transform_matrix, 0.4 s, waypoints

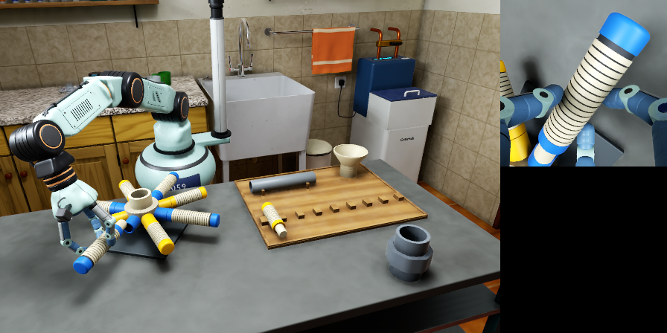R 641 -261 94, 19 29 -94, -51 -79 -34, 39, tips 0 -29 146, 22 15 145, -22 15 145. Base. Camera 1371 -152 594, -85 29 -44, 33 94 -2
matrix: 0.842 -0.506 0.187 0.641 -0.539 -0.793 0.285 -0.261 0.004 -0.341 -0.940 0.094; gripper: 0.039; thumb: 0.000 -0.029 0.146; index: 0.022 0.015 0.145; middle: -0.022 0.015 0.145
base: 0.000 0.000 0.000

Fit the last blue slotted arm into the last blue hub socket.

matrix: 0.844 -0.503 0.188 0.639 -0.537 -0.793 0.288 -0.256 0.004 -0.344 -0.939 0.070; gripper: 0.025; thumb: 0.000 -0.015 0.141; index: 0.009 0.005 0.139; middle: -0.010 0.005 0.140
